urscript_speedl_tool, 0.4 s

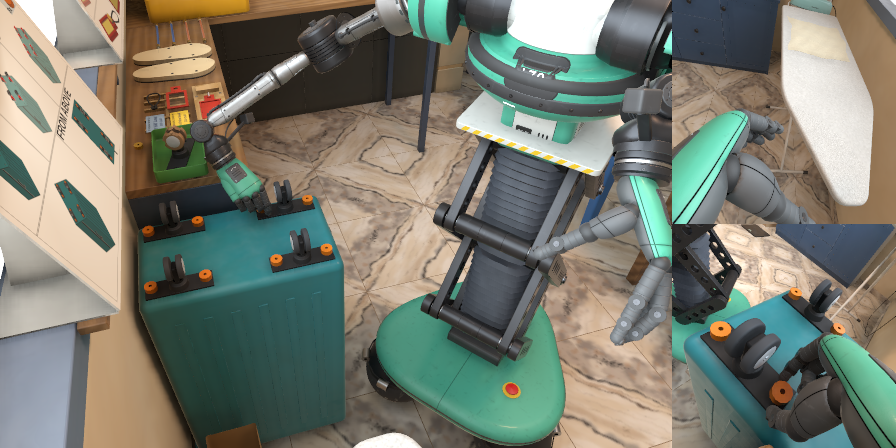R -192 836 967, 20 97 15, 62 0 -79, 17, tips 14 25 124, 15 70 126, 6 44 68, -10 39 60, -22 40 55. L 260 458 381, -67 70 -23, -51 -21 84, 96, tips 15 12 123, 21 -106 124, 4 -106 125, -13 -107 122, -28 -104 102. Base. Camera 1568, -1 68 73, 100 2 0

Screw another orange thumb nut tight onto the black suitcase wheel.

speedl(in_tool([-0.001, 0.000, -0.001, 0.29, -0.01, -1.08]), a=5) # right
rq_move(230) # right
set_thumb([0.003, 0.012, 0.000]) # right
set_index([0.000, -0.014, -0.002]) # right
set_middle([0.000, 0.000, 0.012]) # right
set_ring([0.000, 0.002, 0.012]) # right
set_little([0.000, 0.000, 0.009]) # right
speedl(in_tool([0.000, 0.000, 0.000, 0.00, 0.00, 0.00]), a=5) # left
rq_move(0) # left
set_thumb([0.000, 0.000, 0.000]) # left
set_index([0.000, 0.000, 0.000]) # left
set_middle([0.000, 0.000, 0.000]) # left
set_ring([0.000, 0.000, 0.000]) # left
set_little([0.000, 0.000, 0.000]) # left
set_base([0.000, 0.000, 0.000])
